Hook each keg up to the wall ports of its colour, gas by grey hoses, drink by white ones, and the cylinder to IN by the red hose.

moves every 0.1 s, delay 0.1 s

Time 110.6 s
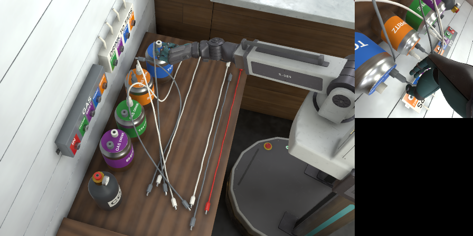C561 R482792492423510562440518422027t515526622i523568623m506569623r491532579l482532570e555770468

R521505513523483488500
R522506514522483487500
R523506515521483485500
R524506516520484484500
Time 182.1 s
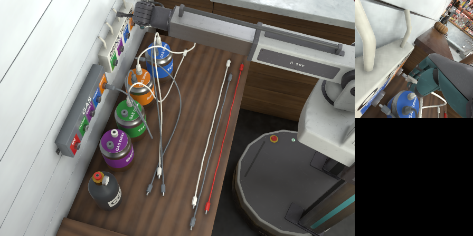C561 R462776509488599510518492598012t515534622i523561622m506560623r492528565l483531556e490730469

hold
hold
hold
hold
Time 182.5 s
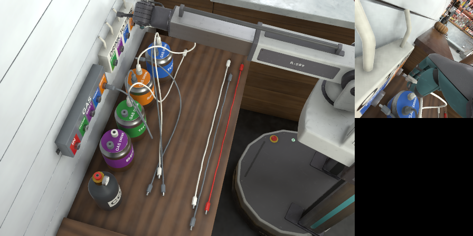C561 R462776509488599510518492598012t516534622i523561623m506560623r492528565l483531556e490730469

R499499500500499500500
R498499500
R497499501
R496500502
R495500502
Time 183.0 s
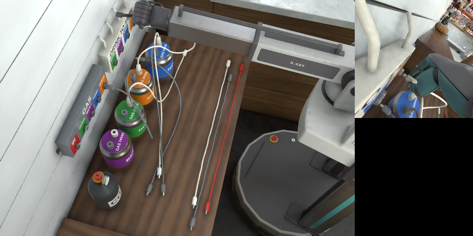C561 R460776509488599510518492598012t516534622i523561623m506560623r492528565l483531556e489729469

R496500502
R497499502
hold
hold
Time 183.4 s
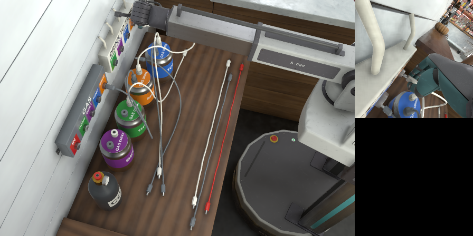C561 R460775510488599510518492598012t514534622i523560622m506560623r492528565l483531556e488729470

hold
R502500500
R505500499
R506500500500499499500
R504501502
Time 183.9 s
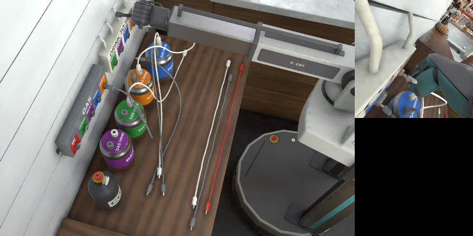C561 R461776509488599510517492598012t516534622i523561622m506560623r492528565l483531556e490729469

R502501502499500499500
hold
hold
hold
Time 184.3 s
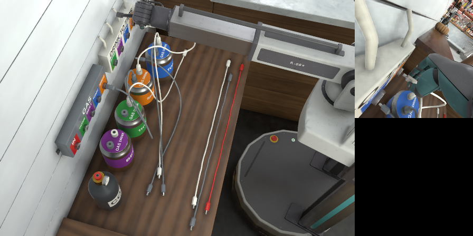C561 R462776509489599510517492598012t516534622i523561622m506560623r492528565l483531556e490729470

R500499502
R499498502500499500500
R497499502
R496500502
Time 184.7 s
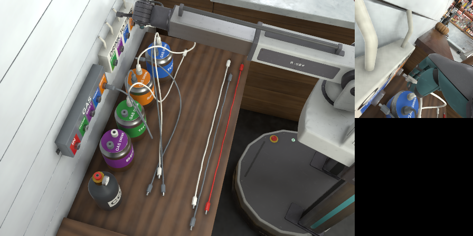C561 R461775509489599510516492598012t516534622i523561622m506560623r492528565l483531556e490729470

R495500502
R496500502
R497500502
hold
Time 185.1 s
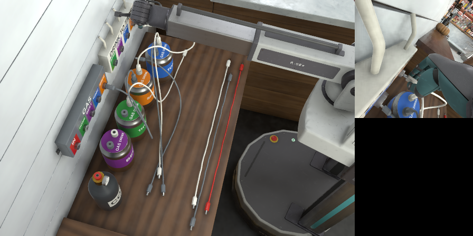C561 R460776510489599510516492598012t515534622i523560622m506560623r492528565l483531556e488729470

hold
hold
hold
R497499501
R496499502
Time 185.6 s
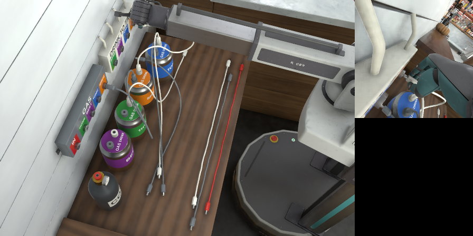C561 R460776510489599510516492598012t514534622i523560622m506560623r492528565l483531556e488729470

R495499502
R495500501
hold
hold
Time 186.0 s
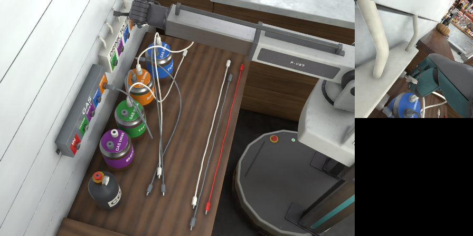C561 R459776510489599510516492598012t514534621i523560622m506560623r492528565l483531556e487729471

R499500501501503503500
R500501501502505506500
R498501501
R495500502
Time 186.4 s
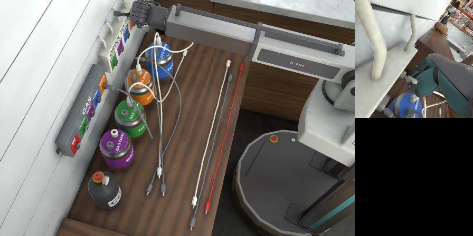C561 R459776510486598511520491598012t514534622i523560622m506560623r492528565l483531556e488730470

R493499502t506521492m499489495
R492499501
hold
R494500502
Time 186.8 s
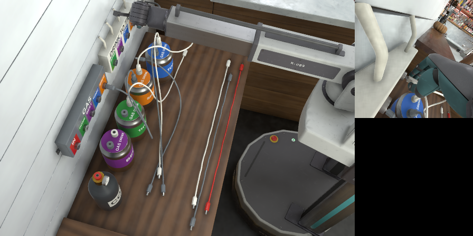C561 R458776510485598512521491597012t513534622i523560622m506560622r492528565l483531556e486730470

Rt508521491
hold
Rt507517494i499492498m500492497
R498500501t502506498i500497499m500497499r500500499
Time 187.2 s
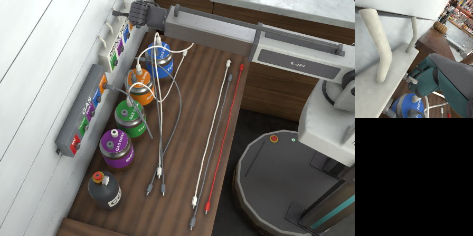C561 R457776511485598512521491597012t513534622i523560622m506560622r492528565l483531556e486730470

R500499501t500499500i500501500m500501500r500500499
R501499501r499500500
R503500501t500499500m500501500r499500500
R509500499i500501500m500501500r500500499
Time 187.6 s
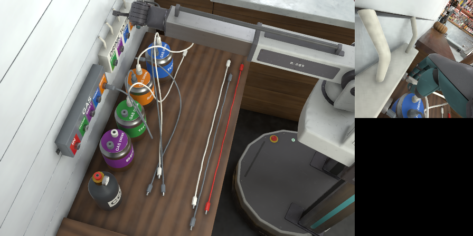C561 R458776510485598512521491597016t513531622i523562623m506562623r492528565l483531556e487730470

R514501497t500497500i500503501m500503500r500500499
R511501497i500504500
Ri500502500r500500501l500500502
Rt501499500m500501500r500501505l500500506
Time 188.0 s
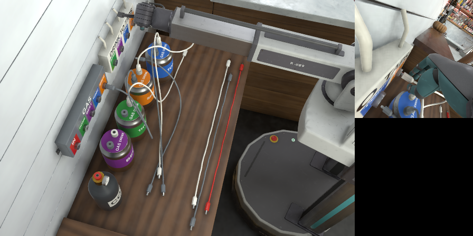C561 R462776509484598512521491597021t513529622i523565623m506564623r492528565l483531557e491730469

Rt502500500r500501506l500499507
Rt502503500i500498500m501499500r499503511l499501512
Rt501506500i500496500m501495500
Ri500496499
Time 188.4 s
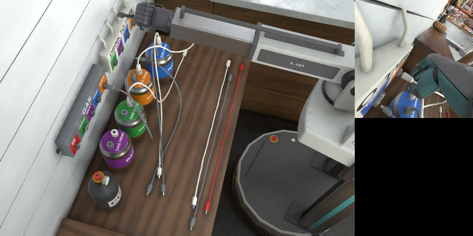C561 R462776509485598512521491597019t515530622i523564623m506564623r491530575l482531566e491730469

Rt500505500i500495499m500495500l500501503
Rt500499500i500501500m500495500
Ri500502500m500495500
Rm500495500
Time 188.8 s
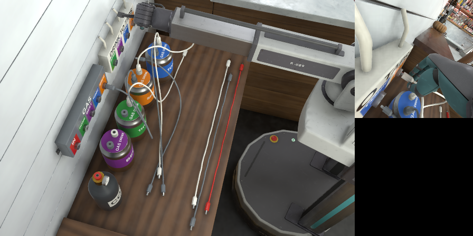C561 R462776509485598512521491597013t515532622i524563623m507557623r491532579l482532570e491730469

Rt500501500m500499500
Rt502516495i499493499m499493497r500499497l501500499
Rt503525489i498488497m499489493r501499496l502499496
Rt503524490m499489494
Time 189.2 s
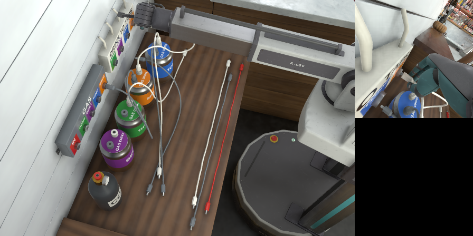C561 R462776509485598512521491597009t514535622i523561623m506555623r491531577l482532569e491730469

Rt504527487i498487496m499486493r500499496l502499496
Rt505531484i498485495m498484491r500499496l502499496
Rt506533482i498483495m497483491r500499496
Rt507537478i498481494m496481489r500499496l501499496
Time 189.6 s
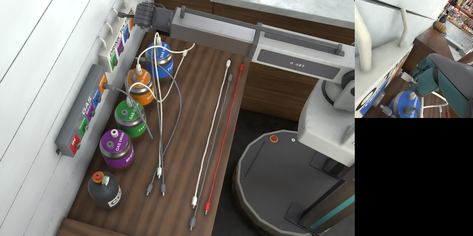C561 R462776509485598512521491597007t514536621i523561622m508555623r492530573l484530563e491730469

Rt507538477i497480493m497479488r500499496
R498499502t508543472i496477491m497476486r500499496l500500497
R497499502t509544470i496475490m497475485r500499496
R496499502t509541474i497477492m498478487r500499496l500501498
